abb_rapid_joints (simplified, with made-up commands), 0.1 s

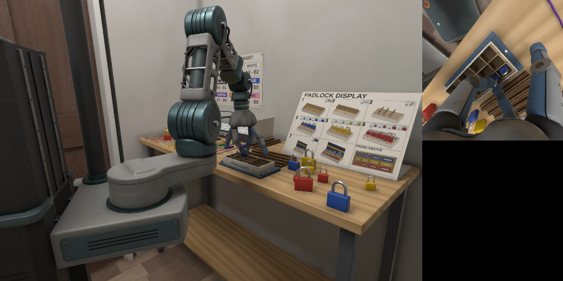R joints -18 -31 12 117 8 53 18, 456 272 880, 3 -8 -100, 91 41 0, 0, tips 0 -7 157, 104 0 153, 0 8 157, -104 0 153. Torso joints 530. Base. Camera 90 -571 1146, 26 94 -24, 96 -27 -4
MoveAbsJ [-17.6,-30.8,11.6,117.1,7.5,53.1,18.3], v10, fine, tool0;
g_MoveTo 0.0;
Set_thumb [0.0,-6.7,157.1];
Set_index [103.9,0.0,152.7];
Set_middle [0.0,8.3,157.0];
Set_ring [-103.9,0.0,152.5];
Set_torso [530.4];
Set_base [0.0,0.0,0.0];

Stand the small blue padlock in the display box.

MoveAbsJ [-17.5,-30.8,12.0,117.4,7.4,52.4,18.4], v30, fine, tool0;
Set_thumb [0.0,-2.9,155.1];
Set_index [104.5,0.0,152.4];
Set_middle [0.0,1.9,153.3];
Set_ring [-103.8,0.0,152.9];
Set_base [0.2,0.0,0.0];
